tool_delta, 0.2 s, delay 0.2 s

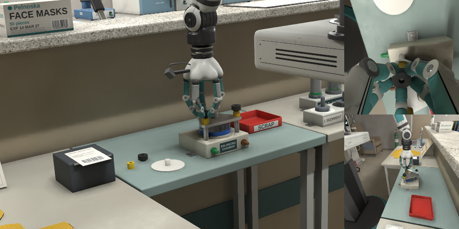R 66 403 1500, 0 100 0, 49 0 87, 22, tips 0 -19 147, 19 -5 148, 11 16 147, -11 15 147, -19 -7 147. Base. Camera 532, -2 26 96, 100 6 0

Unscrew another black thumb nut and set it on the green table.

R500499499500501404484t500509496i485503492m492489493r508490493l513505493
